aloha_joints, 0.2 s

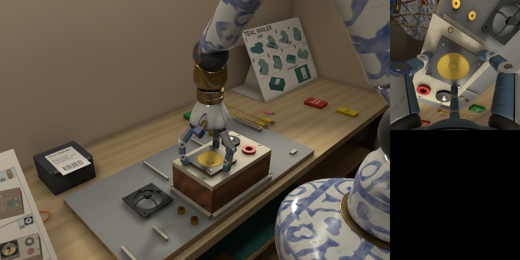R joints -30 28 -27 120 20 38 -10, 446 51 127, -1 0 -100, 100 0 -1, 98, tips 0 -56 147, 51 27 147, -51 27 146. Torso joints 592. Base. Camera -30 545 584, 64 -60 -49, -68 -73 0
[-0.523, 0.481, -0.466, 2.088, 0.354, 0.661, -0.181, 0.69, 0.000, -0.056, 0.147, 0.051, 0.027, 0.147, -0.051, 0.027, 0.146, 0.592, 0.000, 0.000, 0.000]

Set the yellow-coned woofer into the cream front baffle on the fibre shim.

[-0.522, 0.480, -0.466, 2.087, 0.355, 0.664, -0.181, 0.71, 0.000, -0.058, 0.147, 0.051, 0.027, 0.147, -0.052, 0.028, 0.146, 0.592, 0.000, 0.000, 0.000]
